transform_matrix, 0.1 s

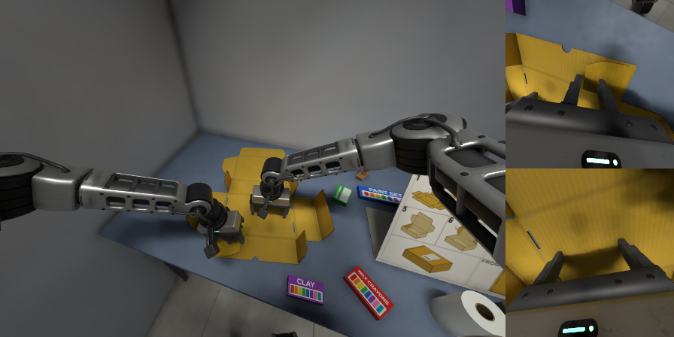R 429 -84 15, 1 0 -100, 19 98 0, 99. L 336 32 29, -6 -33 -94, 18 93 -33, 30. Base. Head -4 45. Camera 120 -6 543, 71 -5 -70, -7 -100 0
right matrix: -0.982 0.190 0.007 0.429 0.190 0.982 -0.001 -0.084 -0.007 0.000 -1.000 0.015; gripper: 0.099
left matrix: -0.982 0.175 -0.063 0.336 0.186 0.926 -0.328 0.032 0.000 -0.334 -0.942 0.029; gripper: 0.030
base: 0.000 0.000 0.000
head: -0.071 0.779

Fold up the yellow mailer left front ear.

right matrix: -0.981 0.194 0.002 0.427 0.194 0.981 0.000 -0.084 -0.002 0.001 -1.000 0.007; gripper: 0.100
left matrix: -0.983 0.177 -0.056 0.338 0.186 0.934 -0.304 0.036 -0.002 -0.309 -0.951 0.041
